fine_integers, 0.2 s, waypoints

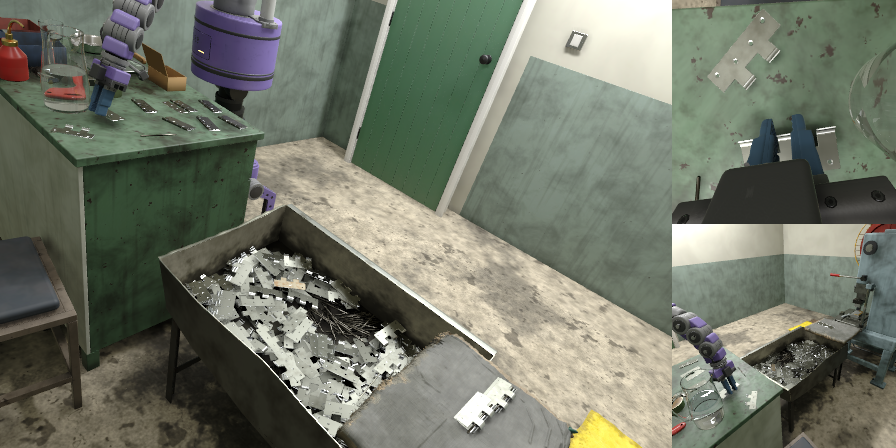R 670 435 820, 35 11 -93, 28 -96 0, 18. Base. Camera 1063 1723 1344, -65 -57 -50, -74 63 24
67044,43546,82012,-30023,-4353,-5661,1757,0,0,0

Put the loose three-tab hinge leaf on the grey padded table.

64707,43097,84050,-30566,-1822,-5100,0,-5,0,-1
